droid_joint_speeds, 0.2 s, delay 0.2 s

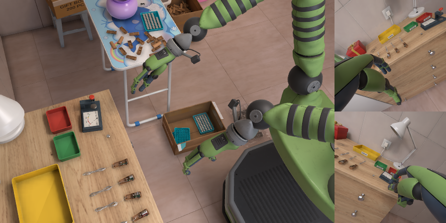R joints 9 3 -6 115 23 9 -42, 616 -387 90, 26 10 -96, 97 -3 26, 0, tips 23 81 135, 23 107 144, 5 30 67. L joints -40 26 2 104 -57 47 75, 557 -62 90, 0 0 -100, -100 0 0, 77, tips 20 -18 147, 23 -110 144, 6 -110 144. Torso joints 293. Camera 900 289 1042, -26 -49 -83, -92 39 6

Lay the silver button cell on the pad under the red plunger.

[1.09, 0.15, 1.24, 0.00, 1.03, -0.28, -1.04, 1.00, 0.000, 0.000, 0.000, 0.000, 0.000, 0.000, 0.000, 0.000, 0.000, 0.00, 0.00, 0.00, 0.00, 0.00, 0.00, 0.00, 0.35, 0.000, 0.000, 0.000, 0.000, 0.000, 0.000, 0.000, 0.000, 0.000, 0.000]
